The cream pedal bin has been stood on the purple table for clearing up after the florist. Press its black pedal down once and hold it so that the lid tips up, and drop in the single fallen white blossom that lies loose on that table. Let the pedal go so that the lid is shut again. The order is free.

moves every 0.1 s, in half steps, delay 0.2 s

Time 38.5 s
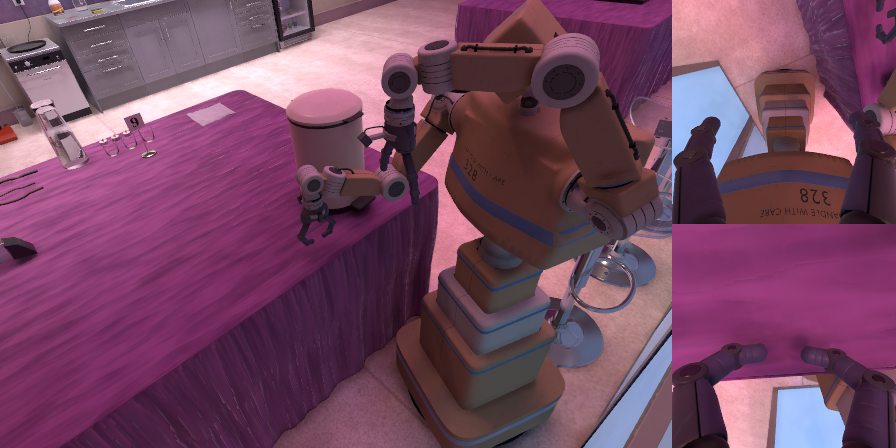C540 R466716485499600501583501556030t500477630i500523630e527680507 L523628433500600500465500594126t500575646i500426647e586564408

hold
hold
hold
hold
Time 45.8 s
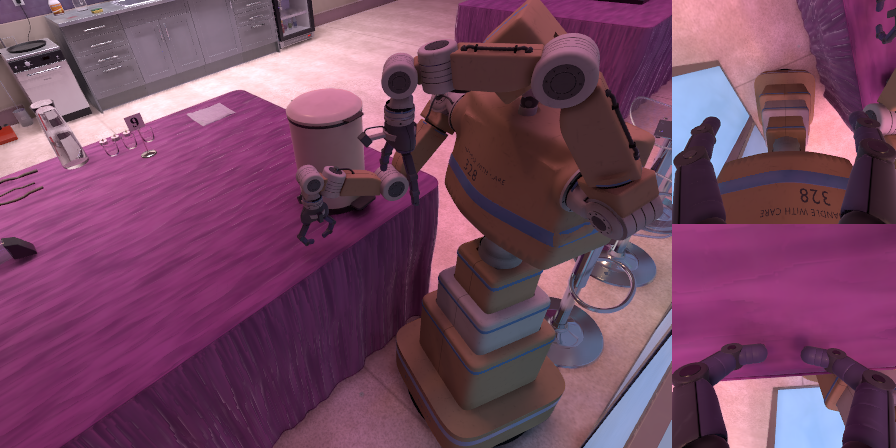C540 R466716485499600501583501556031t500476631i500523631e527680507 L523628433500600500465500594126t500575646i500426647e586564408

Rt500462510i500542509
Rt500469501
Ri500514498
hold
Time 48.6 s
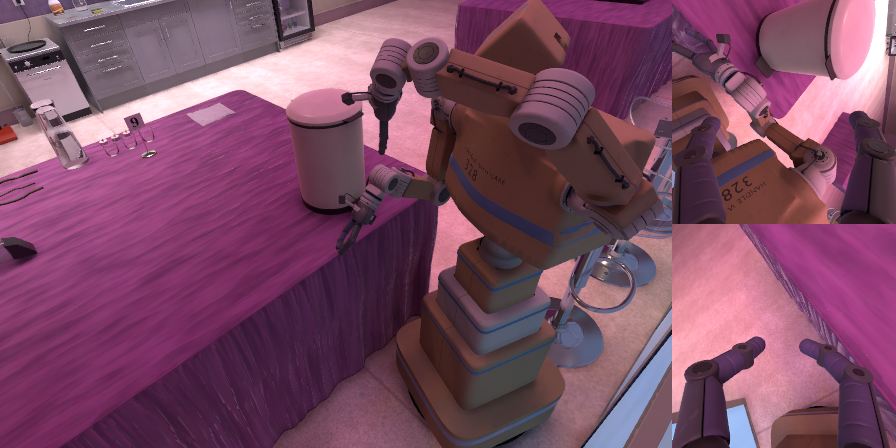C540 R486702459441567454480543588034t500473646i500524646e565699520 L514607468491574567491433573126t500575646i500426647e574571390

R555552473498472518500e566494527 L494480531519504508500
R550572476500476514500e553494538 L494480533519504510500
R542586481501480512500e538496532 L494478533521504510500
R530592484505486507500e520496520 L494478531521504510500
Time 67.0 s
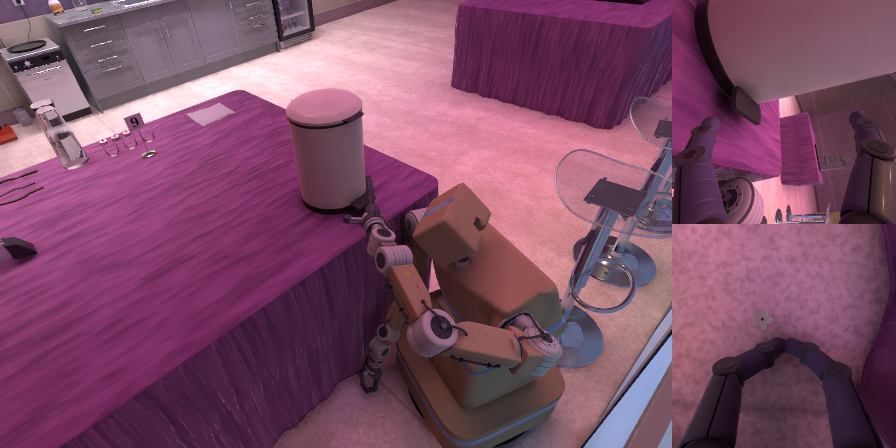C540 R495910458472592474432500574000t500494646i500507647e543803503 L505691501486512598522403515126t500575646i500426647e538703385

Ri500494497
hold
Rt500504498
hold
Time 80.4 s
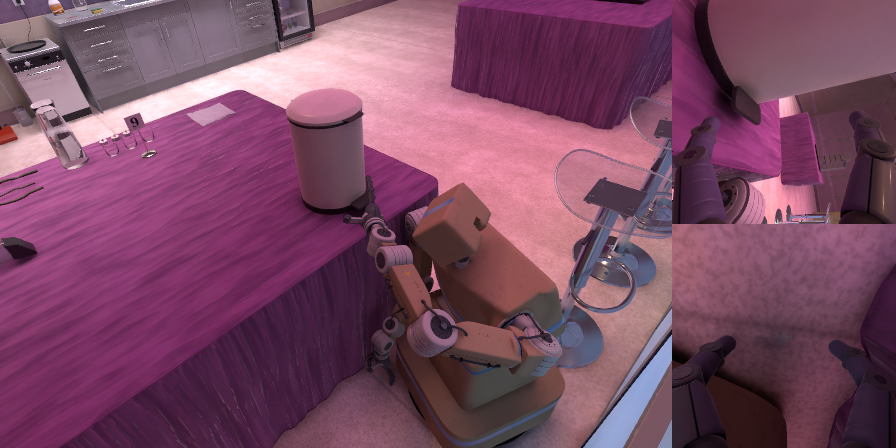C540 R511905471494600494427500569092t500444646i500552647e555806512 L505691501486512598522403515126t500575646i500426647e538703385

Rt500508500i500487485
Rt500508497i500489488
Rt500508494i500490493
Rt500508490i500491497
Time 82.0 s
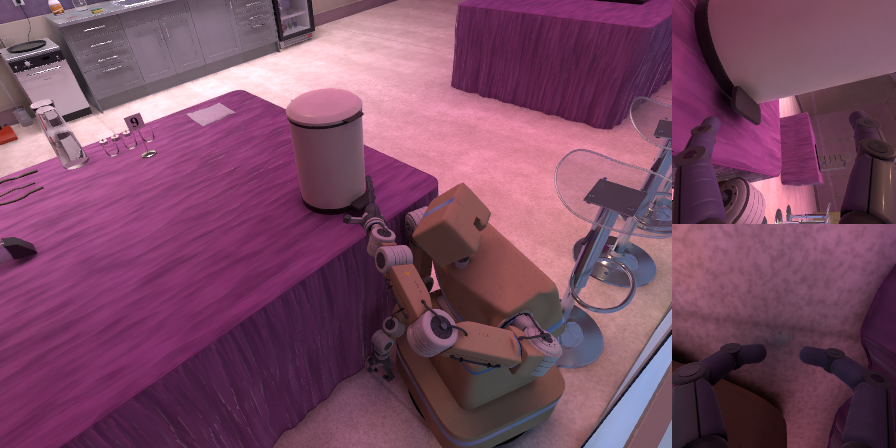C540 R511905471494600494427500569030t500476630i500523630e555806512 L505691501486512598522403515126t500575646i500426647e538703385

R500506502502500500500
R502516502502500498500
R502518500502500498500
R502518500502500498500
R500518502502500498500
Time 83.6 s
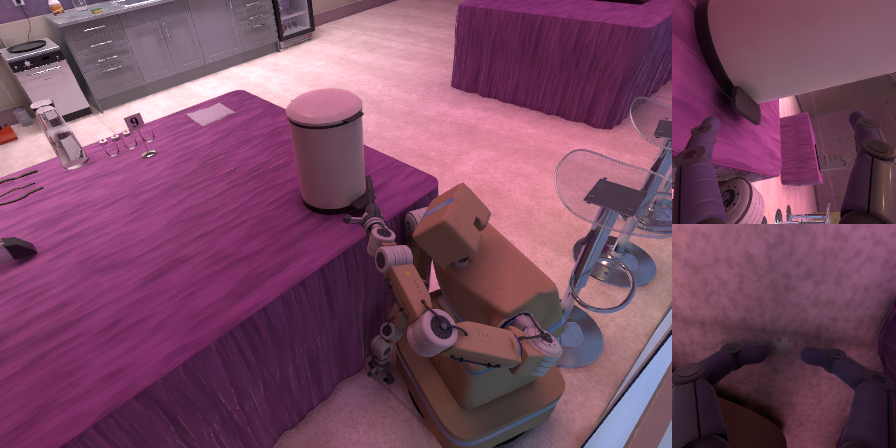C540 R512912471497600497427500569030t500476630i500523630e548805506 L505691501486512598522403515126t500575646i500426647e538703385

R500504500
R500504500
R500504500
R500502500
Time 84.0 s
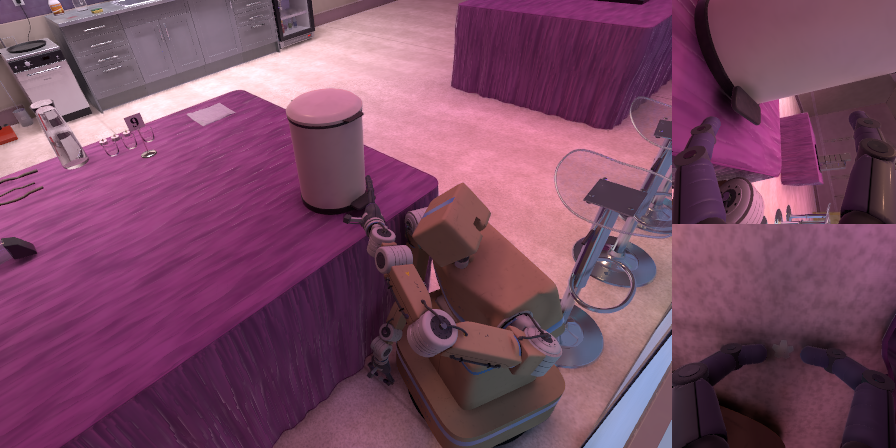C540 R511914471497600497427500569030t500476630i500523630e546804504 L505691501486512598522403515126t500575646i500426647e538703385

R500502502
R500496500i500500501
hold
Rt500500501
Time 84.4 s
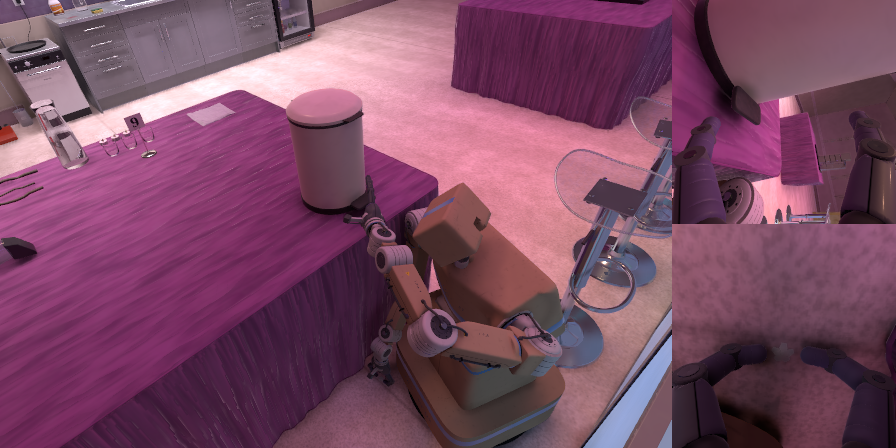C540 R511915471497600497427500569030t500476629i500523629e544803503 L505691501486512598522403515126t500575646i500426647e538703385

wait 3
R502496502t500505500i500495501
R502498504i500495500
R503498506i500495500
Rt500503500i500495500
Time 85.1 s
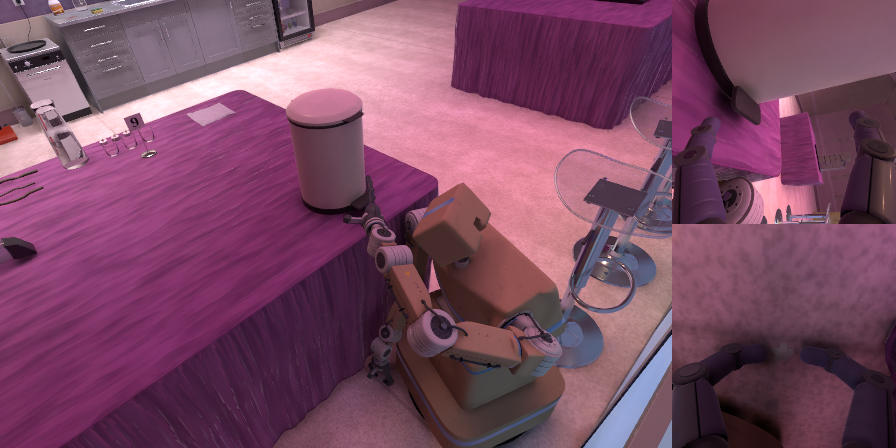C540 R511915471497600497427500569029t500477630i500522630e545804503 L505691501486512598522403515126t500575646i500426647e538703385

R502498502i500495500
Rt500502500i500495500
Rt500503500i500495500
Rt500504500i500500501
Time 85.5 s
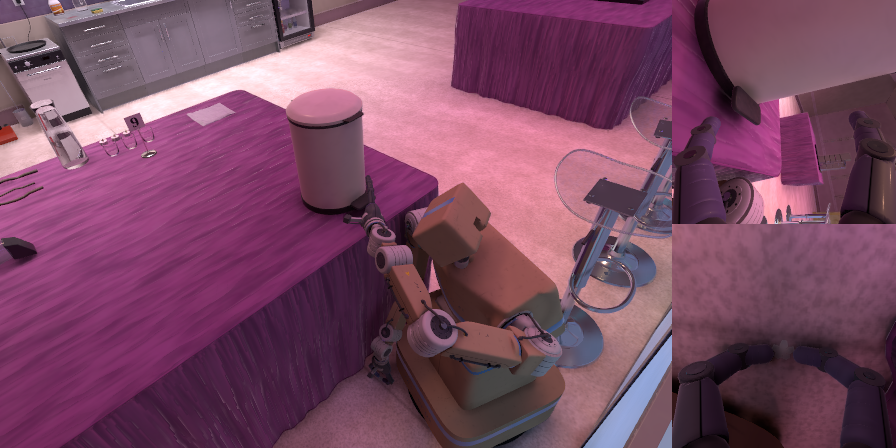C540 R512915472497600497427500569017t500482630i500516630e545804504 L505691501486512598522403515126t500575646i500426647e538703385

Rt500499500i500499500
Rt500500499i500496498
hold
Rt500503499i500495498
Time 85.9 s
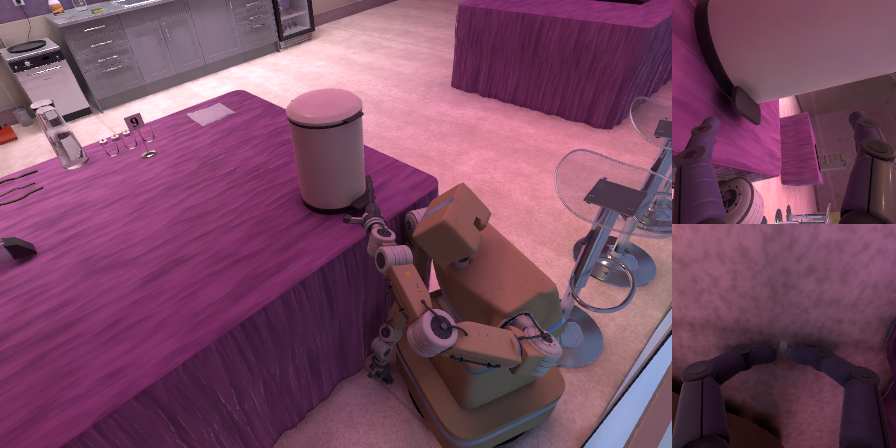C540 R512915472497600497427500569011t500485630i500513630e545804504 L505691501486512598522403515126t500575646i500426647e538703385

Ri500497499
hold
Rt500502500i500497500
R500496500
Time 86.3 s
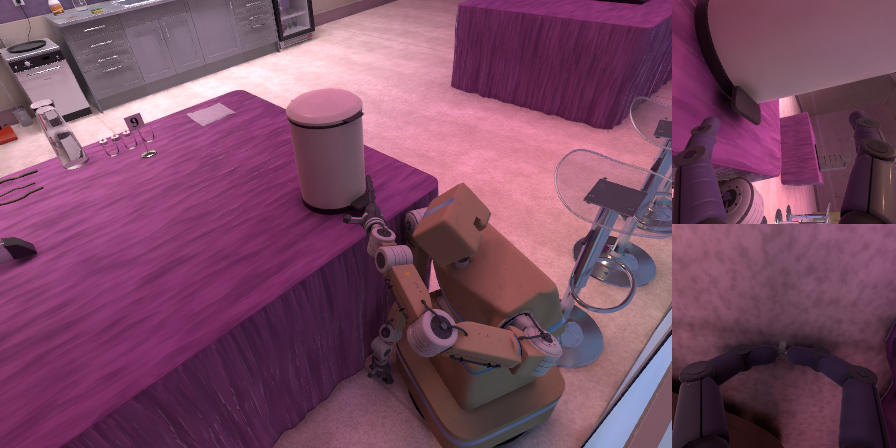C540 R512915472497600497427500569008t500486628i500510629e545804504 L505691501486512598522403515126t500575646i500426647e538703385

R500494500
R502490500
R500488500t500503499i500496498
R500486500
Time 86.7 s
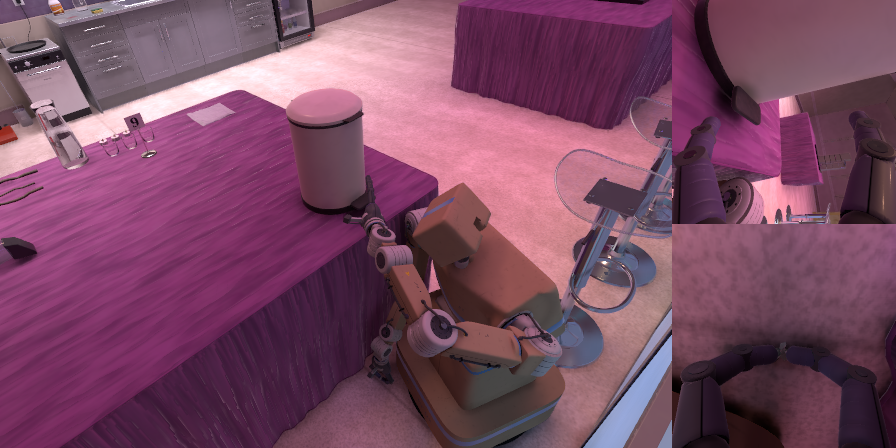C540 R512915472497600497427500569007t500486629i500509630e545804504 L505691501486512598522403515126t500575646i500426647e538703385

R502482502
R500480500
R500480500
R500480500
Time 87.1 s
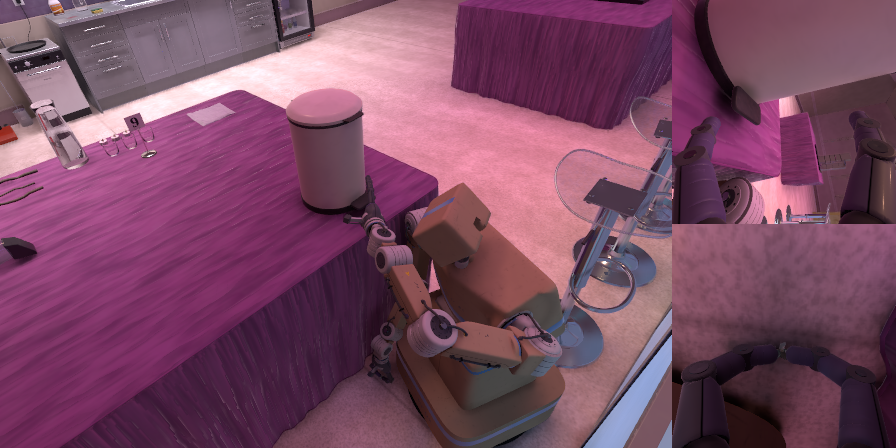C540 R512912472497600497427500569006t500486629i500509630e548805506 L505691501486512598522403515126t500575646i500426647e538703385

R500480500
R500484500
R500490500
hold
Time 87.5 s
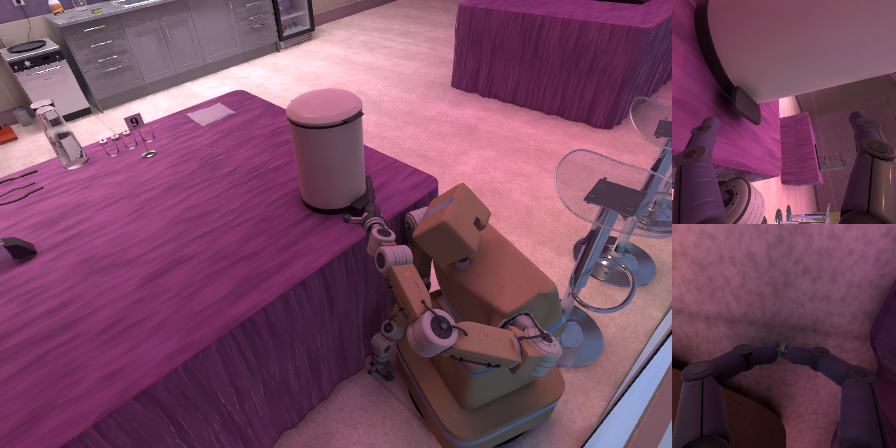C540 R512908472497600497427500569006t500486629i500509630e552805509 L505691501486512598522403515126t500575646i500426647e538703385

hold
R500478498496502502500
R499458494495504507500
R499448494493504509500
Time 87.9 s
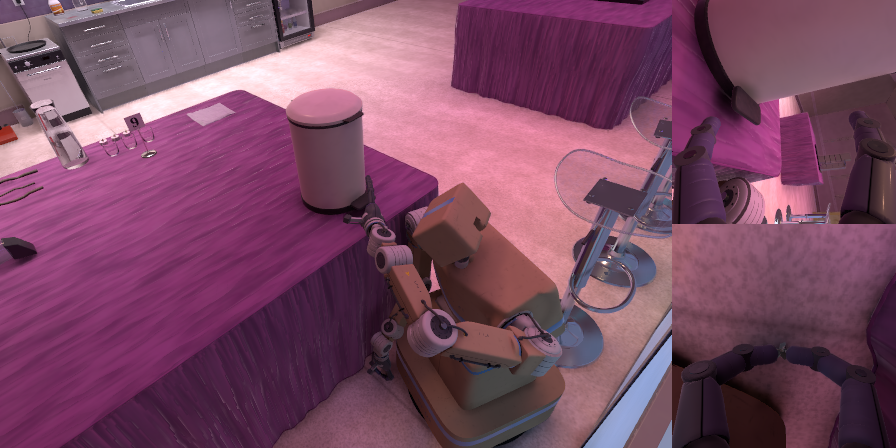C540 R512908472497600497427500569006t500486629i500509630e552805509 L505691501486512598522403515126t500575646i500426647e538703385

R499446492491504509500
R499446492493504509500
R501446492493504509500
R501452492493504507500
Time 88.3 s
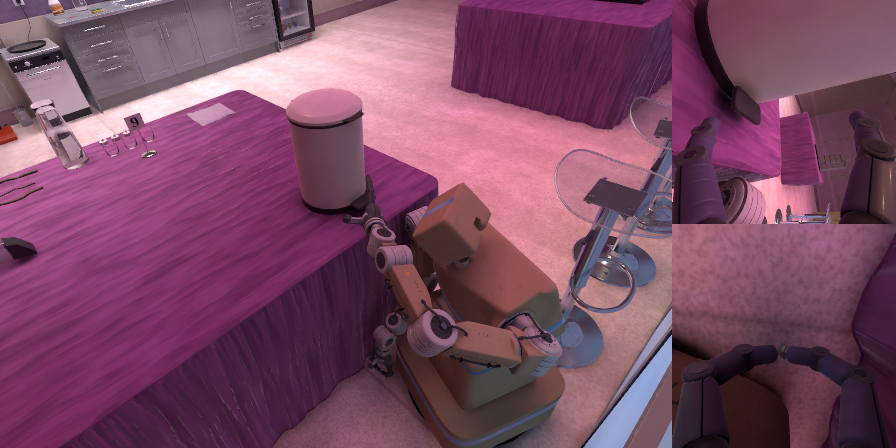C540 R511898470491599491429500571006t500486629i500509630e560806515 L505691501486512598522403514126t500575646i500426647e538703385

R499458494493504507500
R500474496
hold
hold
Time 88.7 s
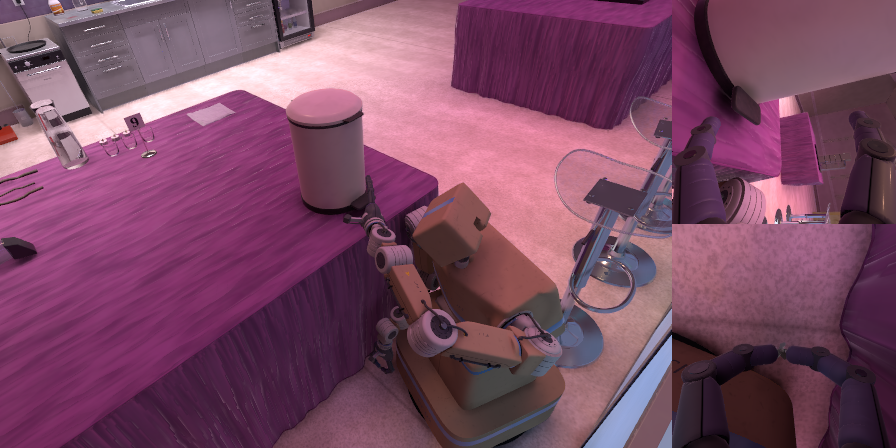C540 R511887468485598486432500573006t500486629i500509630e566805519 L505691501486512598522403514126t500575646i500426647e538703385

hold
R500494500 L504496500
R498490500e494494503 L504490500e500496500
R498484500e494486503 L504482500e502488502
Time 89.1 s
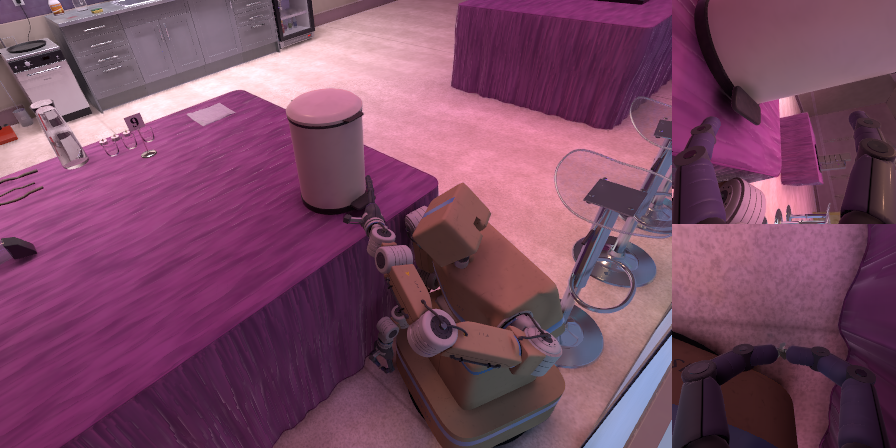C540 R511886468485598486432500573006t500486629i500509630e567805520 L505691501486512598522403515126t500575646i500426647e538703385

R498476498e498480498 L504476500e504480502
R500470500e500474496 L504470500e506474501
R500464500e502466496 L504464500500500502500e506468503
R500458500500500502500e502460496 L504458500e508462503
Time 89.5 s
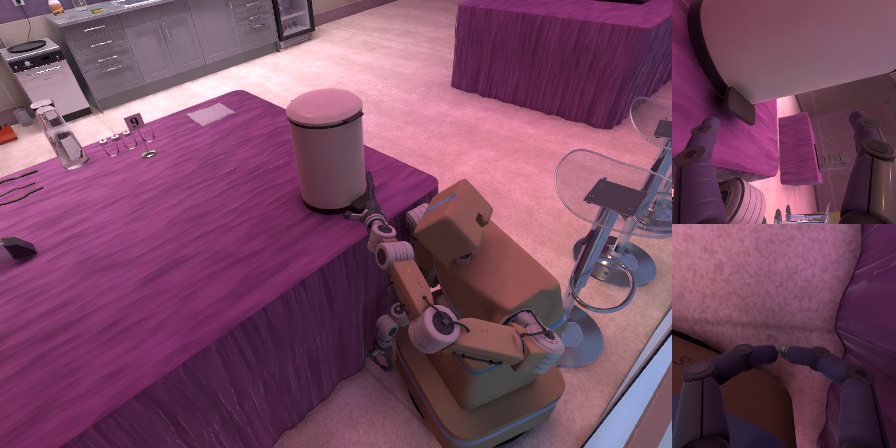C540 R510882468485598486432500573006t500486629i500509630e566803520 L505687501486512598522403515126t500575646i500426647e539700385

R500452498e502458498 L502452500e511458505
R500448500e502460498 L502448498e511456507
R500448500e502460498 L502448498e511458507
R500452500e502458496 L504452500e509460505
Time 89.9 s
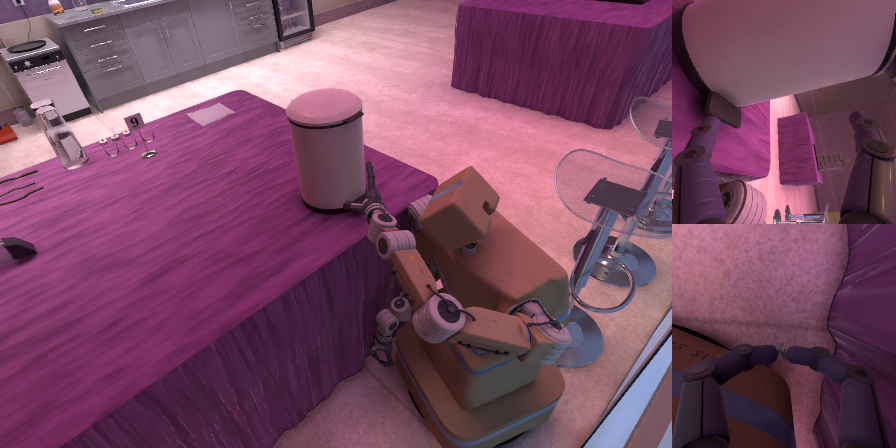C540 R510873468484598486432499573006t500486629i500509630e566794520 L506678501486512598522404515126t500575646i500426647e541691386

R502456500e502460496 L504458500e509462505
R502460500e502460496 L502460500e508462503
R502460500e500460496 L502460498e506462503
R500456498e500458496 L504456498e507462505
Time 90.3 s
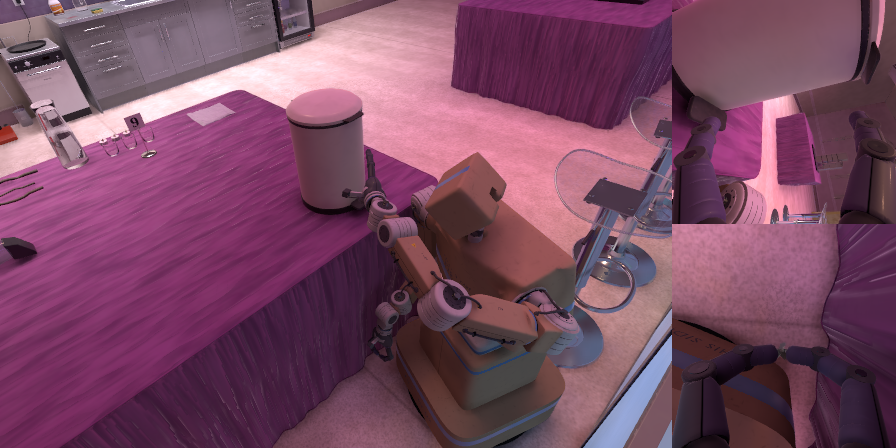C540 R510863468484598486432499573006t500486629i500509630e567785520 L506668501486512598522404515126t500575646i500426647e544681387

R500454498e500458496 L502454498e509460505
R500458500e502458496 L502458500e509460505
R502458502e502460496 L502458500e507462505
R502458500e502460498 L504458500e507462505
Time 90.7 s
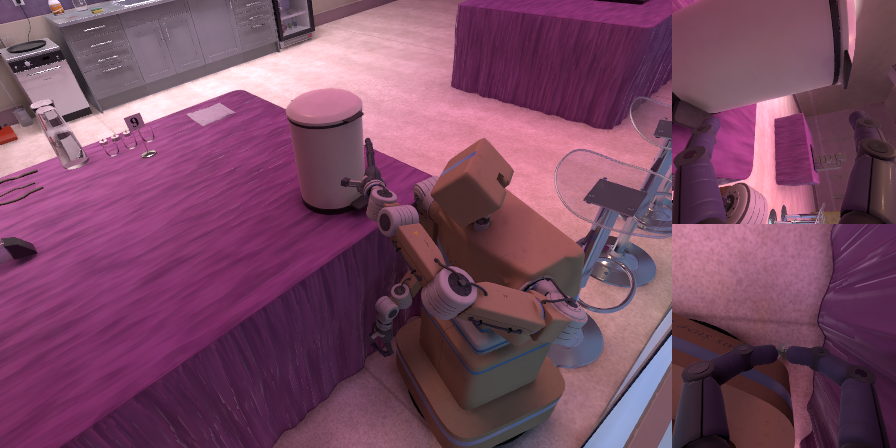C540 R510854468484598486432499573006t500486629i500509630e567776519 L506659501486511598522404514126t500575646i500426647e546672388

R500458500e500460496 L504458500e507462505
R500460500e500460496 L502460498e506464503
R502458500e500460496 L502460498e506462503
R502460500e500460496 L502460498e507462505
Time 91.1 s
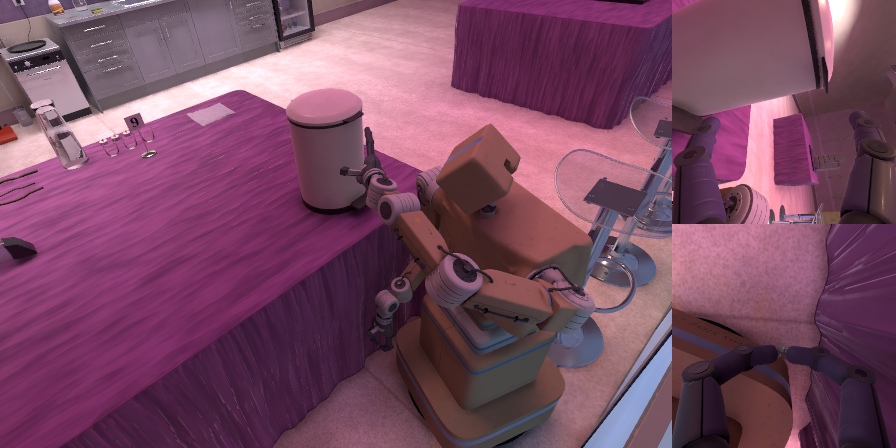C540 R510846468484598486432499573006t500486629i500509630e568767519 L506651501486512598522404515126t500575646i500426647e547663389

R502460500e500460496 L502458500e505464505
R500454500e500458498 L504456500e507460507
R500456500e500458498 L504456500e507460505
R502458500e500458496 L502458498e504462504
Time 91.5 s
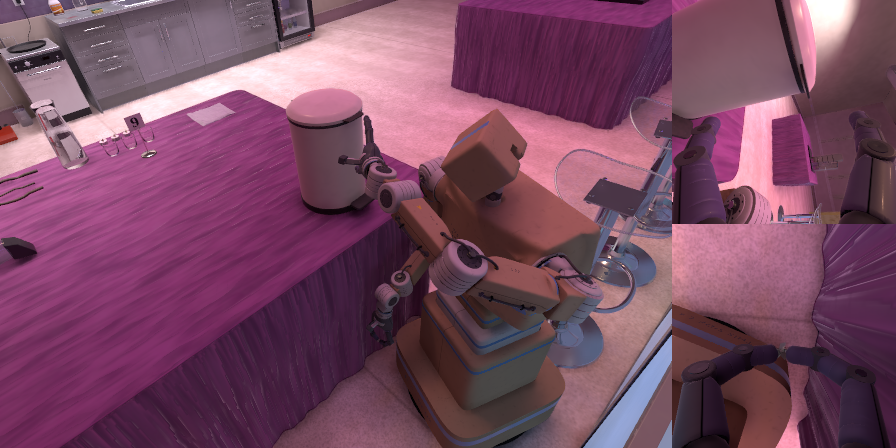C540 R510836468484598486432499573006t500486629i500509630e568758519 L505641501486511598522404514126t500575646i500426647e549654390

R502456500e500458496 L502458498e505462505
R502456500e500458496 L504458498e507460505
R502456500e500458496 L504456500e507458505
R502458500e500458496 L502458498e505460505
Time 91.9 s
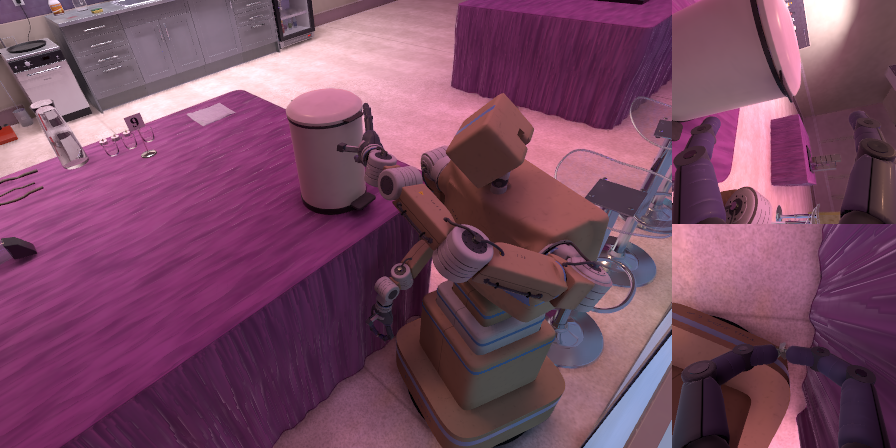C540 R510828468484598486432499573006t500486629i500509630e569749518 L505633501486511598522404514126t500575646i500426647e550645391

R502458500e498458496 L502458498e505462505
R502458500e498458496 L502456498e505462505
R502458500e498458496 L504456500e505460505
R502456500e498456496 L504456500e504460504
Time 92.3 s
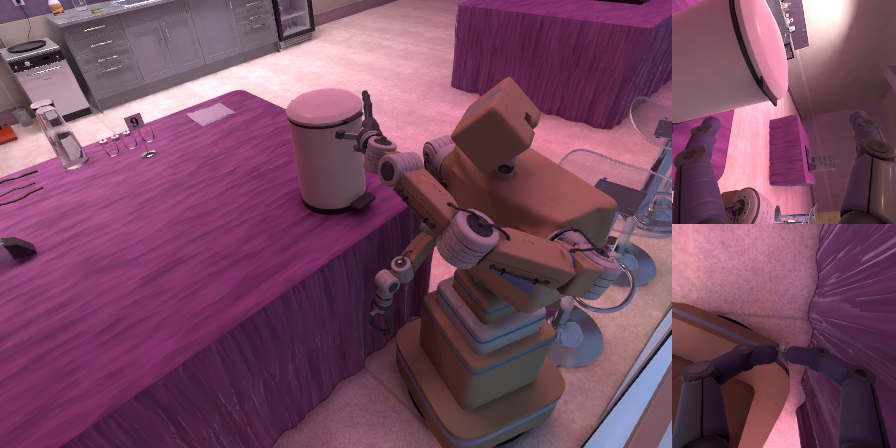C540 R510818468484598486432499573006t500486629i500509630e569740518 L505623501486512598522404515126t500575646i500426647e552636391

R502456500e498456496 L502456498e504460504
R502456500e498458496 L502458498e504460504
R500454500e500458496 L502454498e505458505
R502458502500500498500e498458496 L504458500e504460504
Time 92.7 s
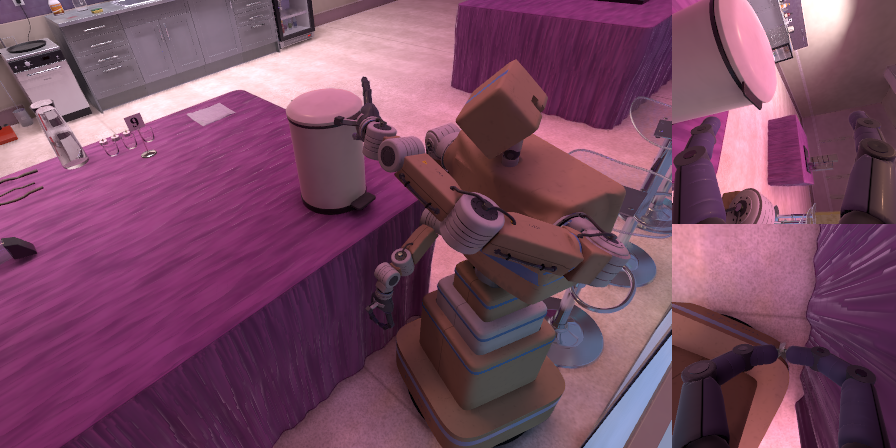C540 R510811468484598486432499573006t500486629i500509630e569730518 L505615501486512598522404514126t500575646i500426647e553627392

R504460502e498458496 L504460500e504462504
R502456500e498458498 L502456498e504460504
R502456500e498458496 L502458498500500498500e502462504
R502464500e497458494 L502464498e500464502
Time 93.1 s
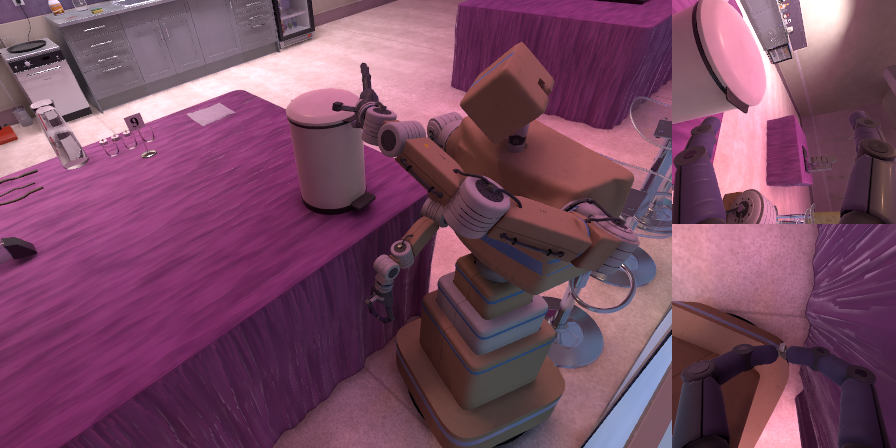C540 R511800468485598486432500573006t500486629i500509630e569721517 L505605501486512598522404515126t500575646i500426647e554618393

R502472500e495460495 L504472498e500470498
R502478500e496472496 L504478498e500478498
R502484500e498484498 L502484498e500488500
hold
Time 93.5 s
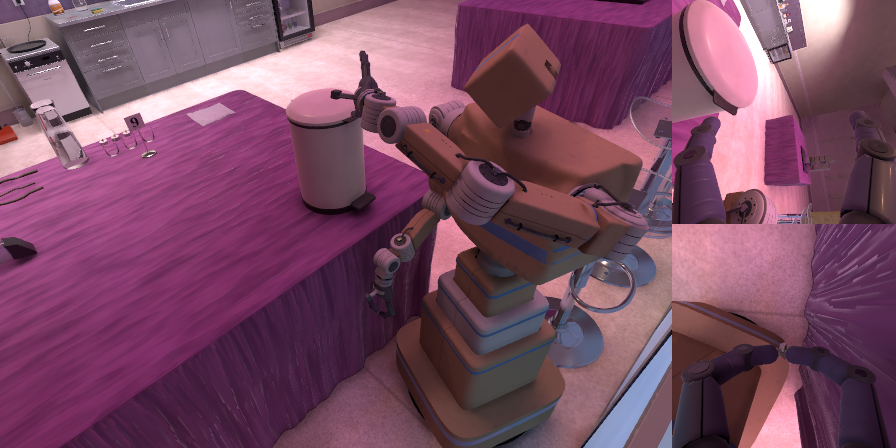C540 R511794468485598486432500573006t500486629i500509630e569712517 L505599501486512598521403515126t500575646i500426647e554610393

hold
hold
hold
R508470497495496505500 L507502495500498498500
R515444494489490511500 L513510490499498494500
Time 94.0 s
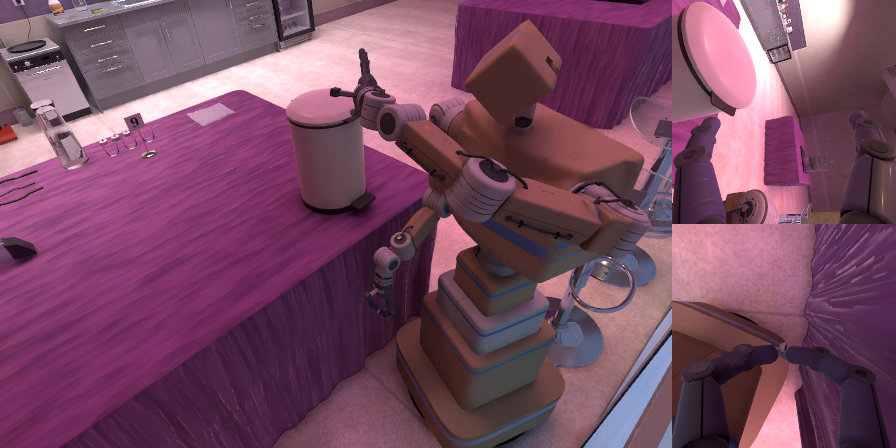C540 R511793468485598486432500573006t500486629i500509630e569710517 L505598501486512598521403515126t500575646i500426647e555608393

R524422495484484516500 L517518488499498490500
R528408495480480518500 L518524486498496486500
R528404497478480521500 L520530484498496484500
R528402499477480523500e577484525 L520532482498496482500
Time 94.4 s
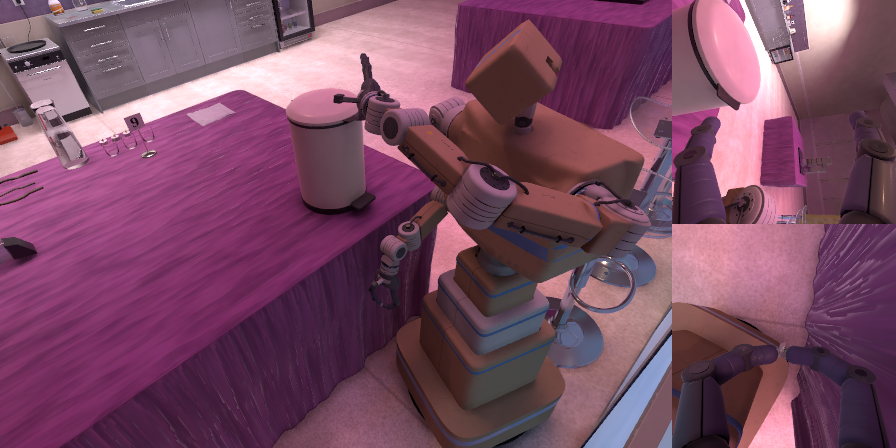C540 R514782467479595477427501568006t500486629i500509630e577710522 L506601500485513598517403515126t500575646i500426647e554609390

R529404505475482523500e574480515 L520536484500496482500
R527404511475482525500 L520536486500496482500
R528410517477484525500 L518536486498496482500
R529414523477486523500 L519536488498496482500
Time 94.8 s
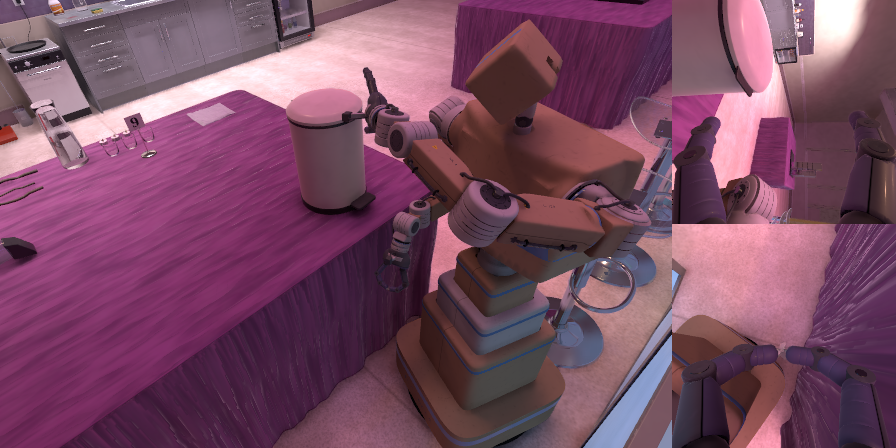C540 R520759467468583455417498556006t500486629i500509630e594707528 L510610496483516597501401516126t500575646i500426647e553614383

R530416529475486523500 L517536488498496482500
R531416537473486525500 L517538488498496482500
R528420547473488527500 L517538490500496482500
R525424559475490527500 L517538492500496482500
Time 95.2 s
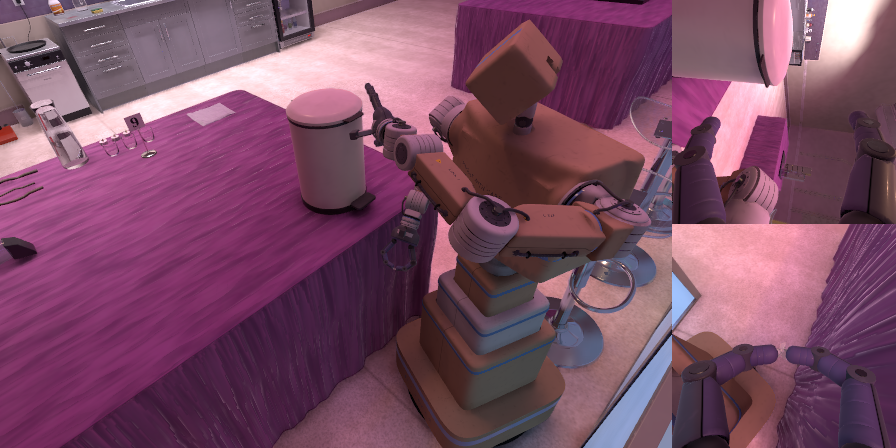C540 R525740473459567438413491548006t500486629i500509630e604702539 L513618493482519597487402517126t500575646i500426647e553618378

R523428572475492527500 L515538490500494482500
R520434582475496527500 L515538490500494482500
R515444589479500525500 L515538492498496482500
R509454596480502522500e532434534 L515538494498496482500
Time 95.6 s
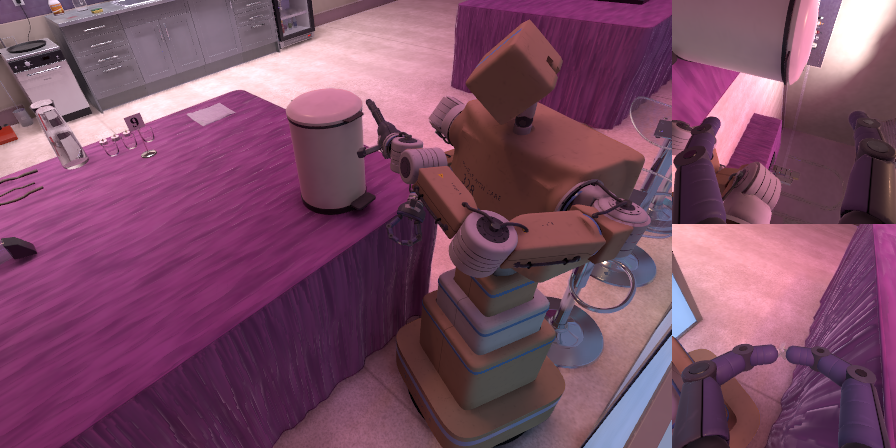C540 R530724487453546425412482544006t500486629i500509630e613688557 L516628491481522596473405516126t500575646i500426647e552624375

R502462600482504520500e527462507 L515538494500496482500
R498470601486508518500e520490484 L513540494500496482500
R494474603488510516500e510508479 L513540494500494482500
R490478604489510513500e496520484 L515540494500494482500
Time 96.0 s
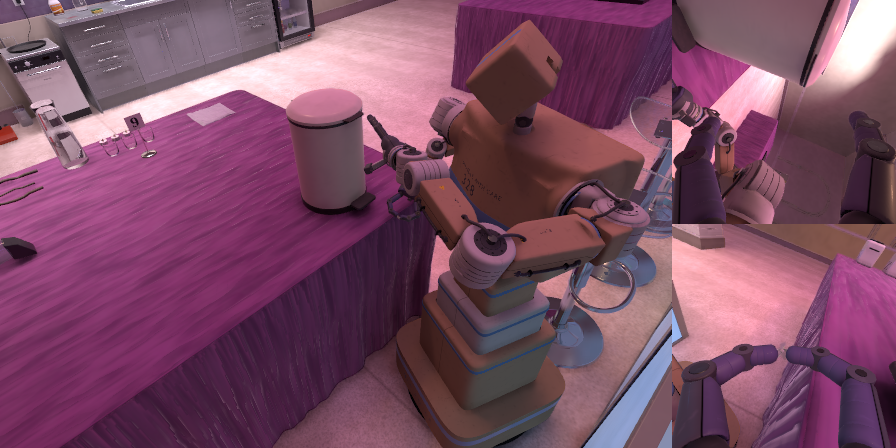C540 R531715508446529421416475549006t500486629i500509630e621675565 L519637490481525595459410515126t500575646i500426647e552630372

R486482606491512511500e483526494 L513540494500496482500
R482486603493514509500e479514513 L512538497500496482500
R478488601495514509500e475502529 L512540497500494482500
R474490604497514506500 L514542496500494482500
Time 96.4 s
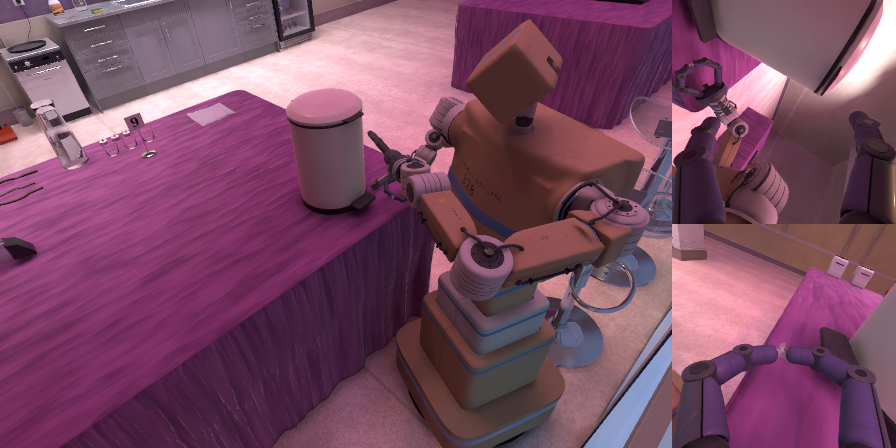C540 R528711531437518424423472557006t500486629i500509630e621677562 L522646489481527594446417514126t500575646i500426647e552636371

R470490602499516506500 L512540497500494482500
R466490601500518504500 L512540497500496482500
R461492597500518502500 L512542497500496484500
R457492594502518502500 L512542497500494482500
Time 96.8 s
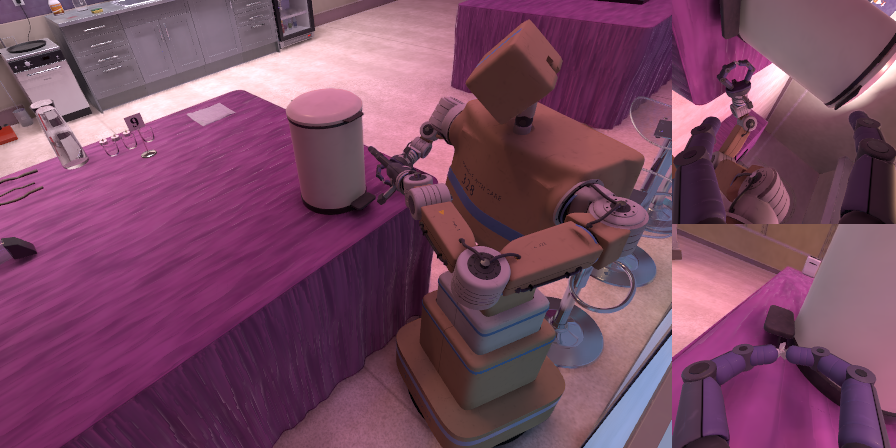C540 R522709553429514431431470566006t500486629i500509630e615676569 L524656489481530594434425511126t500575646i500426647e552642370

R452492592502518502500 L514540496500494482500
R450492588502520500500 L514540496500494482500
R444492587504520498500 L512544497500494482500
R439490584506520497500 L510544497500494482500
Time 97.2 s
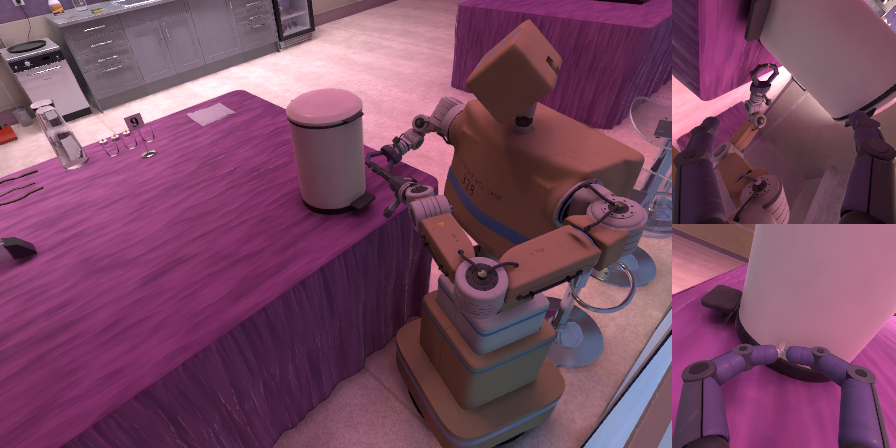C540 R511708575421514441440469574006t500486629i500509630e606675577 L526666488482532593424435508126t500575646i500426647e553648370

R432490576506522497500 L510542497500494484500
R426490571504522496500 L512542497500494484500
R419488566504522496500 L512544497500494482500e506520499
R414488558504522496500 L510542497500494482500e504518504
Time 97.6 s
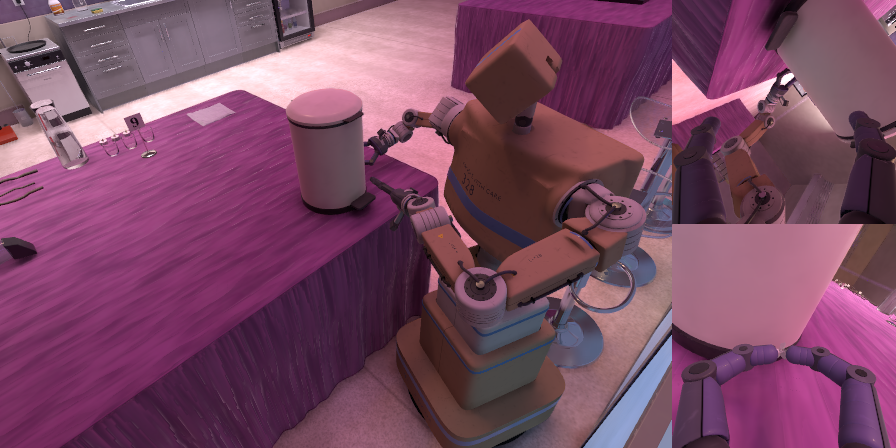C540 R497707593413517453450468581006t500486629i500509630e595674583 L528676488482535592416446504126t500575646i500426647e555655370

R407488549504522496500 L512544497500494482500
R404488538501520494500 L512546497500494482500
R402490524501520494500 L511542495500494482500
R399490514500520496500 L511542495500494484500
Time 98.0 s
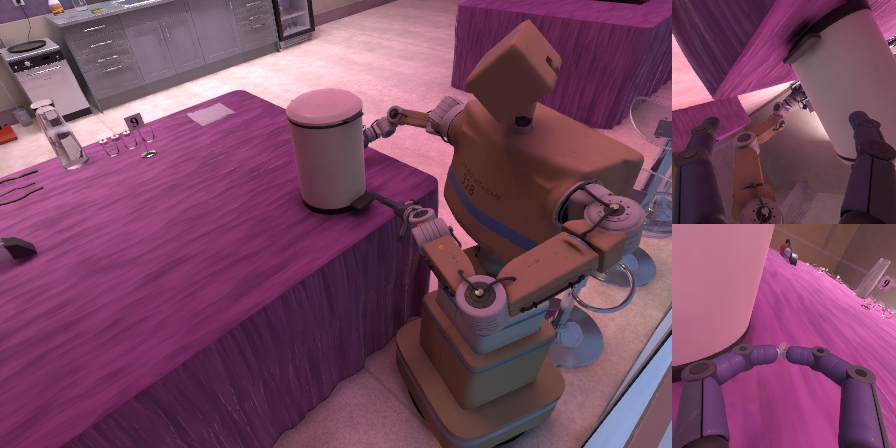C540 R477705605408521467461468586006t500486629i500509630e581675587 L529687488483537591409458500126t500575646i500426647e557661370

R398490502498520498500 L512544497498494484500
R396492490496518498500 L510542497498494484500
R401496479494516499500 L509534495500494486500
R404496473494516501500 L509530495501496488500
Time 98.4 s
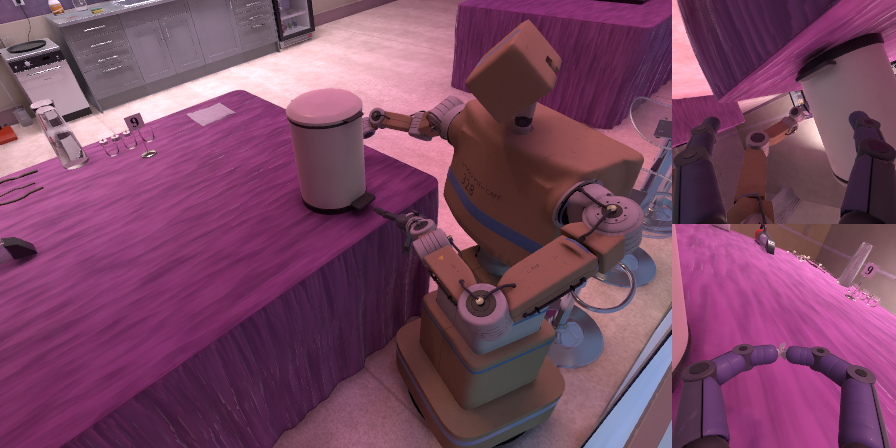C540 R454704608405523479473470591006t500486629i500509630e565676587 L531697487483540590405471495126t500575646i500426647e559667370

R422496471494514501500 L508524497499496490500
R447496476494510501500 L506516497499498494500
R474498485 L506508497
R495498493
